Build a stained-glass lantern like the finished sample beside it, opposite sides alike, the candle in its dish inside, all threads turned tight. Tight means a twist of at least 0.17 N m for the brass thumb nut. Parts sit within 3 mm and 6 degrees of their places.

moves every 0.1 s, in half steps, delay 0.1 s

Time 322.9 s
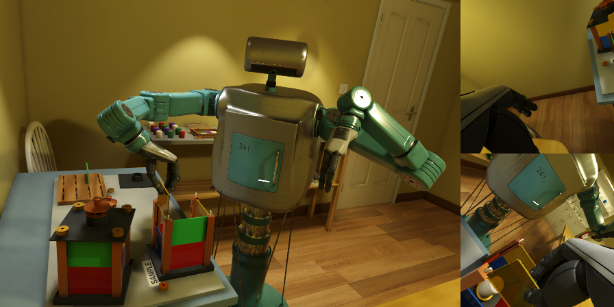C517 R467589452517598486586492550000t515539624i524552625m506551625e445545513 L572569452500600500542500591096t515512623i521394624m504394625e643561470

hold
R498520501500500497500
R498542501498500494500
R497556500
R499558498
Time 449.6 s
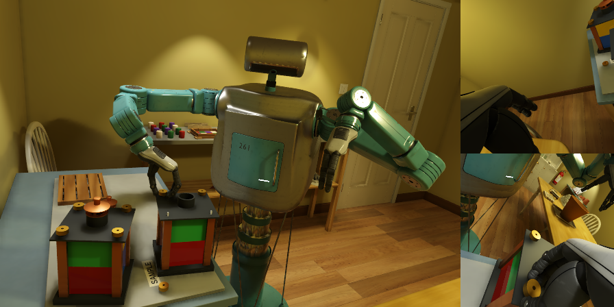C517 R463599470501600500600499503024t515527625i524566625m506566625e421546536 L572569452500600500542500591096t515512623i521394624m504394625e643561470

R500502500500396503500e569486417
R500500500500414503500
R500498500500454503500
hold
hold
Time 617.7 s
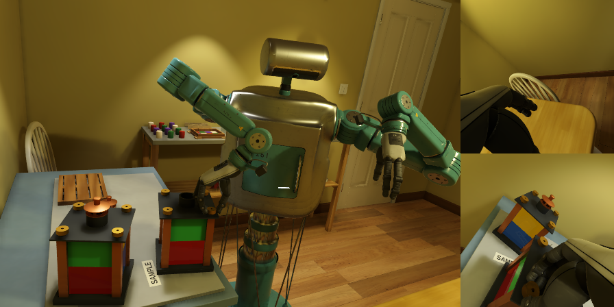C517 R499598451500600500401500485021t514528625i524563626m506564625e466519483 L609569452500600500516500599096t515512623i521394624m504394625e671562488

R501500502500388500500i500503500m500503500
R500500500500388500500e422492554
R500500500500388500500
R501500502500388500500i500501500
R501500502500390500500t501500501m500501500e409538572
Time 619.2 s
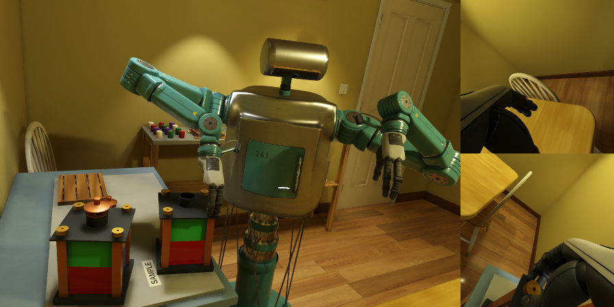C517 R500599452500600500514500401019t515530625i524563626m507565625e434523505 L609569452500600500516500599096t515512623i521394624m504394625e671562488

Rt503524491i498490496m500490495
Rt504532487i497486495m499486494
hold
Rt504529488i498486495
hold
R499500498500510500500
R500500497500522500500
R500500497500526500500
R500500497500526500500
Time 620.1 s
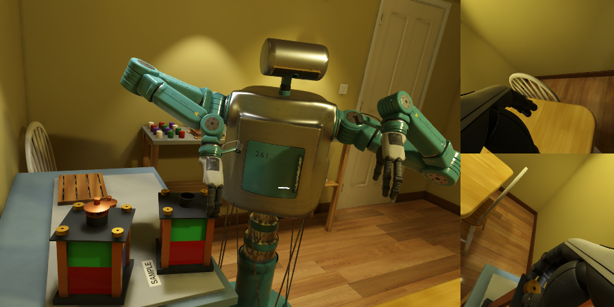C517 R500599452500600500507500400015t514532624i525562625m506564625e435523504 L609569452500600500516500599096t515512623i521394624m504394625e671562488

R499500498500526500500
R499500498500528500500
R499500498500528500500
R499500498501528502500e526490478
R499500498501528502500
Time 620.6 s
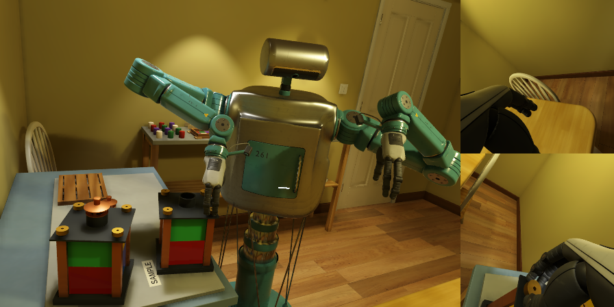C517 R500599452500600500483500401015t512532624i525561625m506564625e439523499 L609569452500600500516500599096t515512623i521394624m504394625e671562488

R499500498500528500500t508529487m499486493
R499500498500528500500
R499500498500526500500
R499500498500520500500t510529488
R497498500500514500500
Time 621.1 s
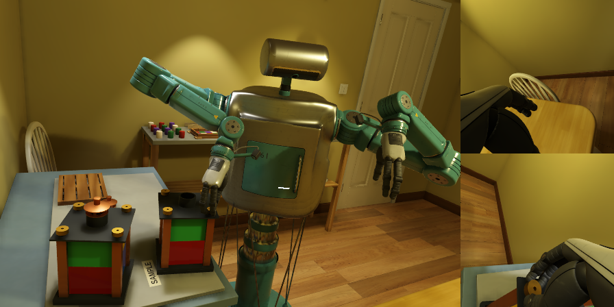C517 R500599452500600500460500408015t511532624i525561625m506564625e445522494 L609569452500600500516500599096t515512623i521394624m504394625e671562488

R497498500500510500500
R499500498500510500500
R499500498500510500500
R497498500500510500500
R497498500501510502500
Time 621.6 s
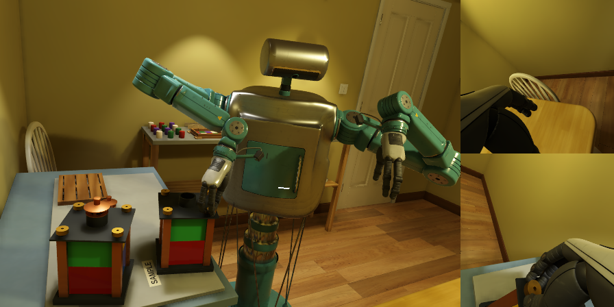C517 R500599452500600500451500413015t512532624i525561625m506564624e447522492 L609569452500600500516500599096t515512623i521394624m504394625e671562488

R499500498501510502500t511530487
R500500500500510500500e509492495
R498498501500510500500
R500498500500510500500
R500500500500510500500
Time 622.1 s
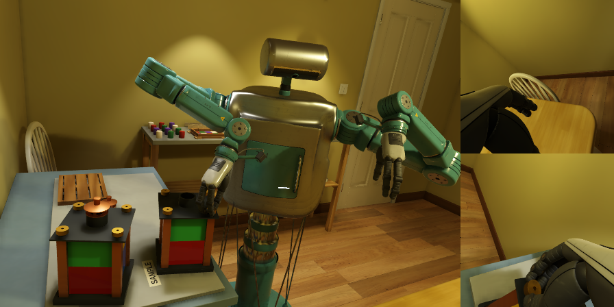C517 R500599452500600500444500417015t512532624i525561625m505564624e450521491 L609569452500600500516500599096t515512623i521394624m504394625e671562488

Rt512530487i496486495
hold
Rt507528488m500485494
R495500504t498523490m500484493
Rt493511495m500490497
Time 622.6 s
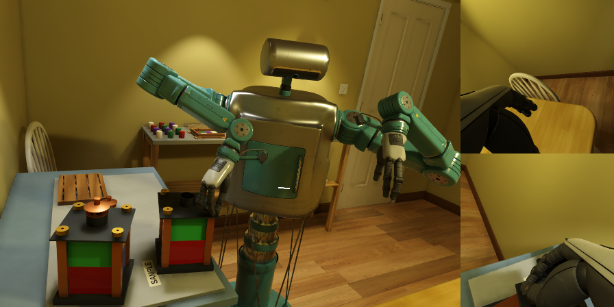C517 R500599451500600500441500419000t526550618i522554623m505559622e451521490 L609569452500600500516500599096t515512623i521394624m504394625e671562488

Rm500493498
R503498497t493510496
R505498493500500500500t493508497i500491498
R506492495t493504499i500491498m500496499
R506484498t491484507i501500501m501505504
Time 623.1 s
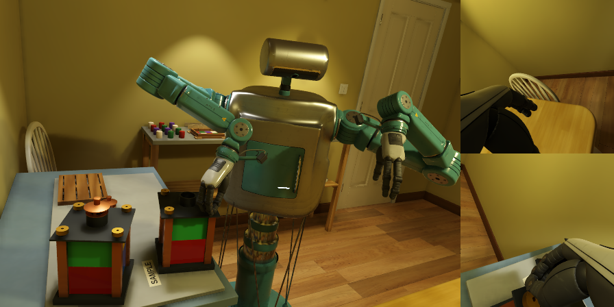C517 R500598450500600500440500420000t524552618i522558625m506554622e451521490 L608569452500600500516500599096t515512623i521394624m504394625e671562488

R506476501m501506504
R501482502t493487504m501506503
Rm500502500
Rm500500499
R500500500t500499500
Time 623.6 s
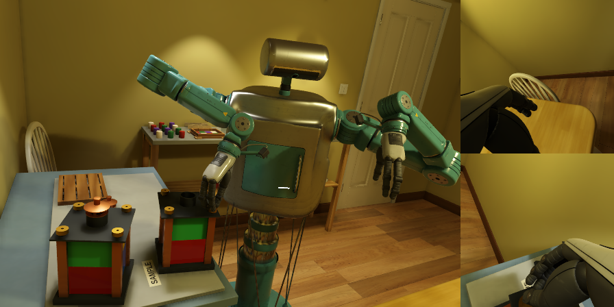C517 R500595450500600500440500420008t515536624i523558626m507560626e451519491 L609569452500600500516500599096t515512623i521394624m504394625e671562488

R500496500t500494500i500506500m500505500
R500490500t500488500i500512500m500511500
R500490500
R500494500
hold
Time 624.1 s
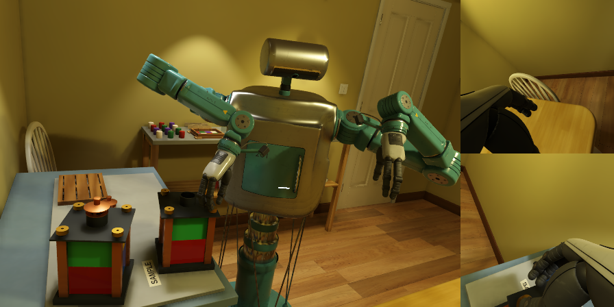C517 R500593450500600500441500420029t515525624i523569626m506569625e451519492 L609569452500600500516500599096t515512623i521394624m504394625e671562488

Rm500501500
hold
R501500504
R499502508
R499502511
R497504513
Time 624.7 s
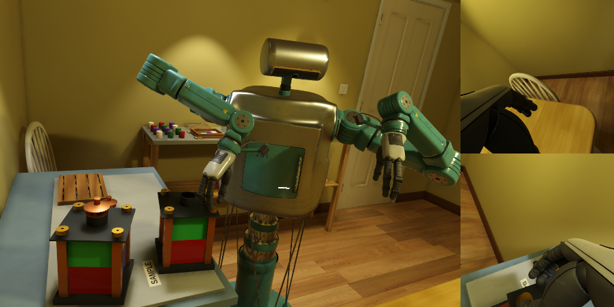C517 R500593451500600500441500420032t515523624i523570626m507570625e450519492 L609569452500600500516500599096t515512623i521394624m504394625e671562488

R498504510
R498506507
R498508504
R500510503
R500512503
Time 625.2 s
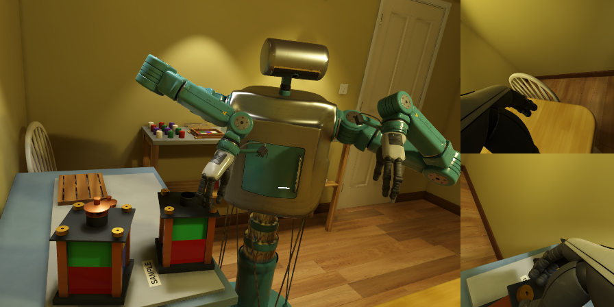C517 R500595453500600500441500420032t515523624i523570626m507570625e450519492 L609569452500600500516500599096t515512623i521394624m504394625e671562488

R501512502
R500512500
R500512500
R500512500
hold
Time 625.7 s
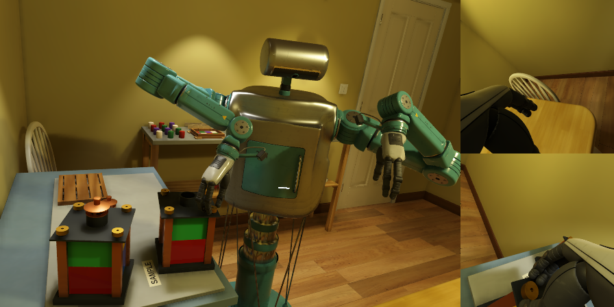C517 R500598453500600500441500420032t515523624i523570626m507570625e450521491 L609569452500600500516500599096t515512623i521394624m504394625e671562488

hold
hold
R500500500500484500500
R500500500500464500500e469500523
R497500500500432500500e443500547
